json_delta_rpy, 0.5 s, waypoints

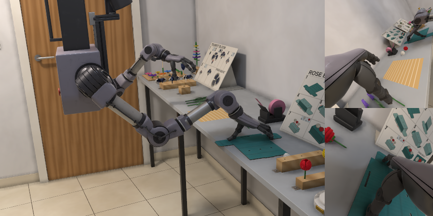R 669 -272 796, 0 1 -100, 98 -19 0, 96, tips 15 -38 106, 29 132 104, 5 133 105, -19 133 102, -45 125 82. L 561 310 991, 33 -27 -91, -69 58 -42, 96, tips 15 12 123, 26 -105 124, 5 -106 125, -16 -106 122, -40 -102 103. Base. Camera -18 -1692 1419, 21 94 -28, 97 -23 -6

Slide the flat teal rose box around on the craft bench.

{"right": {"position": {"x": -2.6, "y": -5.2, "z": -6.8}, "rotation": {"roll": -0.2, "pitch": 1.1, "yaw": -22.8}, "thumb": {"thumb_x": 2.1, "thumb_y": 1.0, "thumb_z": 1.0}, "index": {"index_x": -0.1, "index_y": -0.3, "index_z": 0.3}, "middle": {"middle_x": 0.0, "middle_y": -5.1, "middle_z": 3.5}, "ring": {"ring_x": 0.1, "ring_y": 0.2, "ring_z": -0.1}, "little": {"little_x": 0.3, "little_y": 0.4, "little_z": -0.1}}, "left": {"position": {"x": -1.0, "y": 0.4, "z": -0.3}, "thumb": {"thumb_x": -0.1, "thumb_y": 0.0, "thumb_z": 0.0}}}
